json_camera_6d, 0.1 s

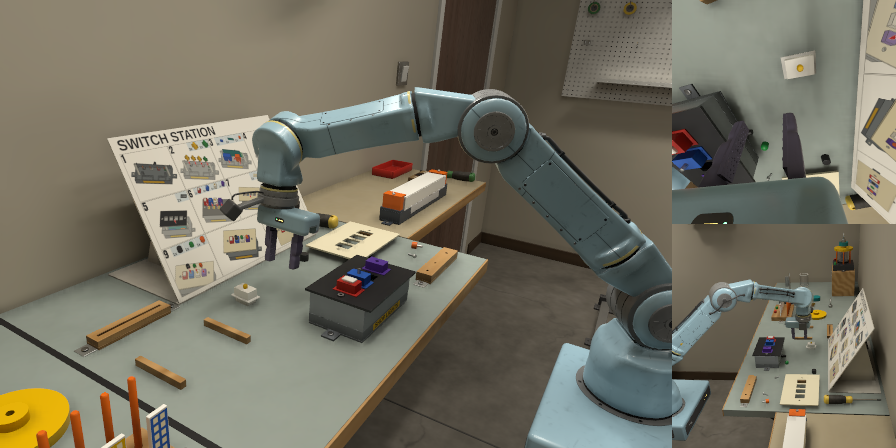R -109 52 866, -12 97 23, -83 -23 52, 42. Camera 437, 5 -94 -34
{"arm": {"position": [-0.109, 0.052, 0.866], "rotation": [-0.550, 0.131, -0.825, -0.827, -0.225, 0.515], "gripper": 0.042}}

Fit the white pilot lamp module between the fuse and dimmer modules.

{"arm": {"position": [-0.154, 0.070, 0.867], "rotation": [-0.559, 0.098, -0.824, -0.817, -0.237, 0.526], "gripper": 0.042}}
